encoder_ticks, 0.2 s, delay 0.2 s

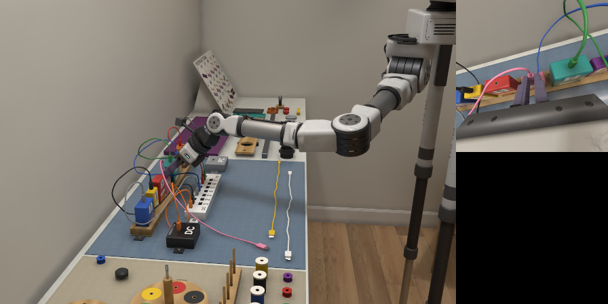R joints -64 74 90 87 -52 -46 -30, 931 181 847, 73 -2 -68, -3 -100 -1, 11. Torso joints 632. Base. Camera 552 1435 1381, 15 -93 -34, -99 -15 -2
1320,2890,3071,3038,1456,1520,1707,11,632,0,0,2048

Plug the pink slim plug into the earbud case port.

1319,2887,3072,3040,1460,1520,1705,26,632,0,0,2048
